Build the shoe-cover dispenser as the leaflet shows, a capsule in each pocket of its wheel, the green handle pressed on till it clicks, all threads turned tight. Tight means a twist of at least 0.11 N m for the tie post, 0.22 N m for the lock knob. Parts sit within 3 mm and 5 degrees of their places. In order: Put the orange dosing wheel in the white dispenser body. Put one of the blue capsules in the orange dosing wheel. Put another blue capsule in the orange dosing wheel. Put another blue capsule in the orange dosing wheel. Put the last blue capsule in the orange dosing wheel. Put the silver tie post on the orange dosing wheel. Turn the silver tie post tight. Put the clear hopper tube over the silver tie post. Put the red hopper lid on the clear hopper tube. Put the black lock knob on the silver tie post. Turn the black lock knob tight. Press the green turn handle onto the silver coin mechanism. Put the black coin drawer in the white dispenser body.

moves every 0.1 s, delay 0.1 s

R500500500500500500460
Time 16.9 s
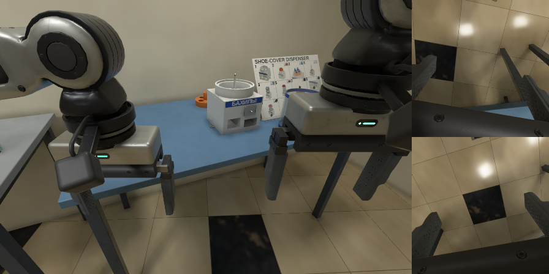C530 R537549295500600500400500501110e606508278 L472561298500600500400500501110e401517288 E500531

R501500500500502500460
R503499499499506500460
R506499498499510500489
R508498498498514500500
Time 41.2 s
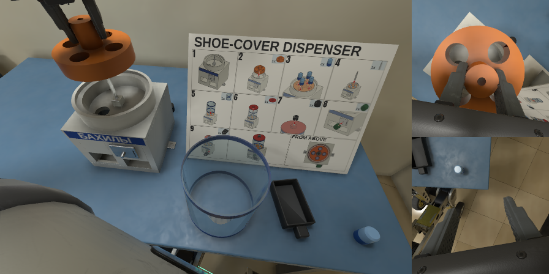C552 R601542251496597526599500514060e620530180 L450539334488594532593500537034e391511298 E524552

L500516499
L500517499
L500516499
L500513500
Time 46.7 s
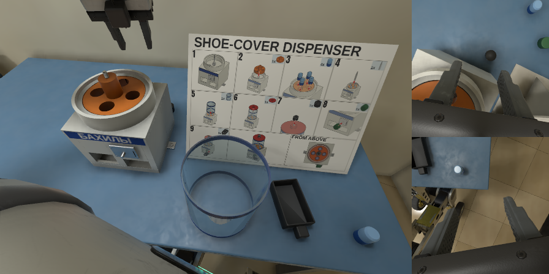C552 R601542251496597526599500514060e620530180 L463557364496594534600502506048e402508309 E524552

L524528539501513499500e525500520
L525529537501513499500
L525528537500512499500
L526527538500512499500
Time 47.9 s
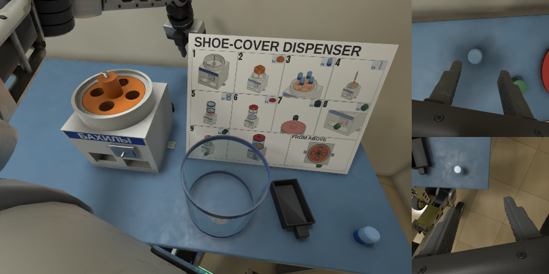C552 R601542251496597526599500514060e620530180 L490589406515594530590500457048e442524330 E524552

L501508503501503500500
L500503501
hold
hold
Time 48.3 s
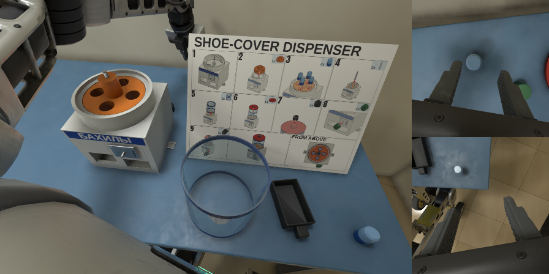C552 R601542251496597526599500514060e620530180 L490591407516594531589500455048e443526331 E524552

hold
L500502501e503497500
L499506504499500500500e510499501
L499509508e515504501
L499508510e517505500
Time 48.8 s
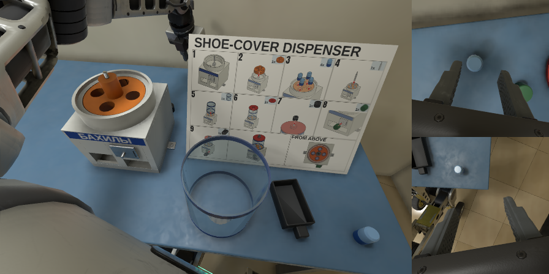C552 R601542251496597526599500514060e620530180 L490592408516594530589500455048e445525331 E524552

L500504508501500500500
L500501504
hold
hold
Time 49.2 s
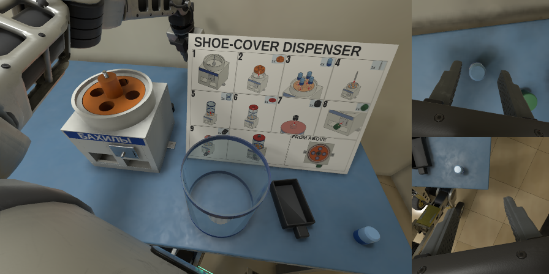C552 R601542251496597526599500514060e620530180 L490594411516594531589500454048e450527331 E524552

hold
hold
L500506499
L500516499499500500500e507505501
L500524500e512507499
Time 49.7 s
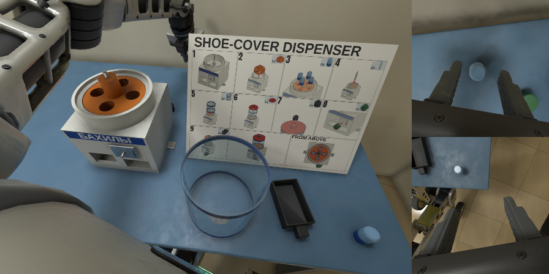C552 R601542251496597526599500514060e620530180 L489598411516594530589500455048e451528331 E524552

L501522501e512508499
L500514501501500500500
L500504501
L499500500
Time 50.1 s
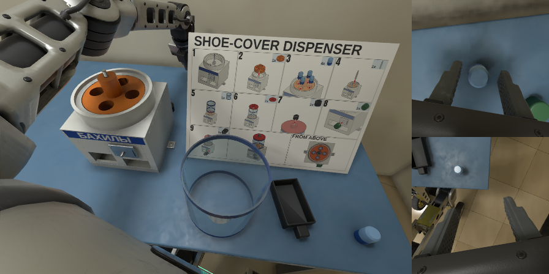C552 R601541251496597526599500514060e620529180 L490603411516594531589500455048e454530331 E524552

hold
hold
L500500500500500500460
L500500500500500500460
L500500500500500500463
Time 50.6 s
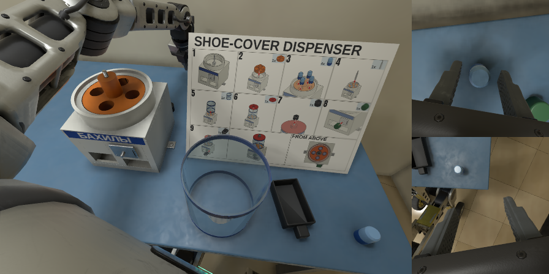C552 R601541251496597526599500514060e620529180 L489603411516594531589500455037e453530331 E524552

hold
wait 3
L500497498499500500500
Re500499500 L501492496e495497500
L501485495498500500500e489495501
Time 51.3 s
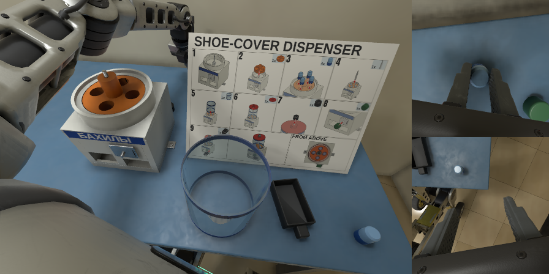C552 R601542251496597526599500514060e620529180 L490603411516594530589500455024e453529331 E524552

L501478496499500500500e486494500
L500475498e485495499
L500477500502500500500e487495500
L500486501
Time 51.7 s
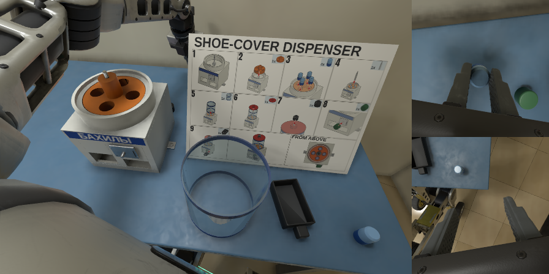C552 R601542251496597526599500514060e620530180 L490595409516594529589499455024e448528331 E524552

L500494501
hold
hold
hold
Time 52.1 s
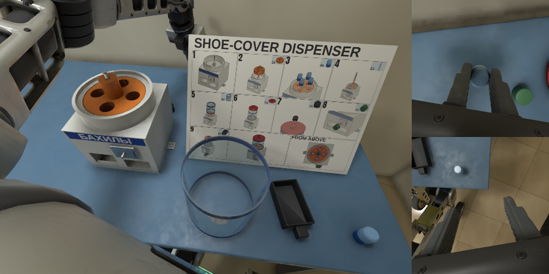C552 R601542251496597526599500514060e620530179 L490592409516594530589500455024e446527331 E524552

L500500498
L501500496
L501500495
L500500496
hold
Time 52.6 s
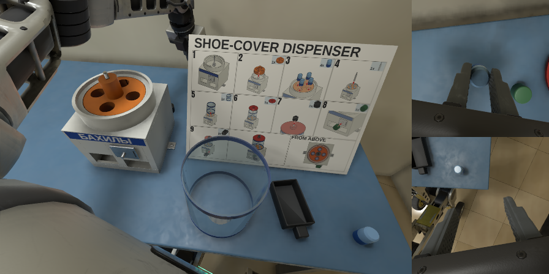C552 R601542251496597526599500514060e620530179 L490591408516594531589500455024e444526331 E524552

hold
L500499499
L496494493500503500500
L490487485500507501500
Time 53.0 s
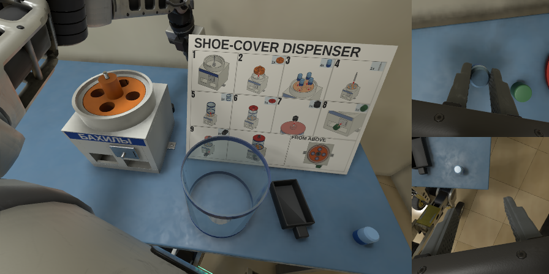C552 R601542251496597526599500514060e619530179 L490591407516594530589500454024e442525330 E524552

L482479475499511501500
L476474468498514501500
L471471464498516501500
L469471462498517501500
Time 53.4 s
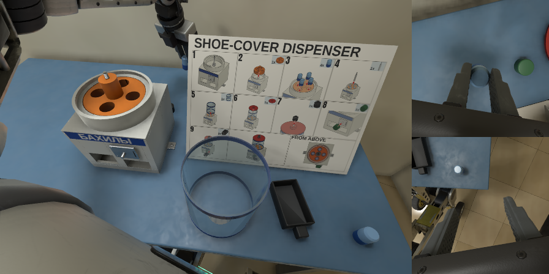C552 R601542251496597526599500514060e619530179 L483583398519594528582501442024e429520327 E524552

L467472462498518502500
L465472464499518502500
L464471466499517502500
L463470468498517501500
